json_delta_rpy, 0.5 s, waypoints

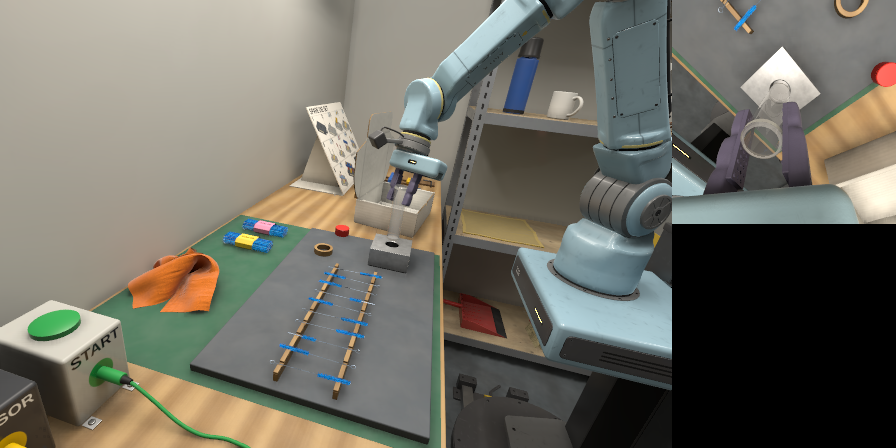R 494 88 156, 17 30 -94, 86 -50 -1, 25. Base. Camera 457 776 364, 20 -90 -39, -96 -25 10

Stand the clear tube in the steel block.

{"arm": {"position": {"x": -1.9, "y": 0.7, "z": -5.1}, "rotation": {"roll": 0.4, "pitch": -0.9, "yaw": 0.0}, "grip": 0.27}}
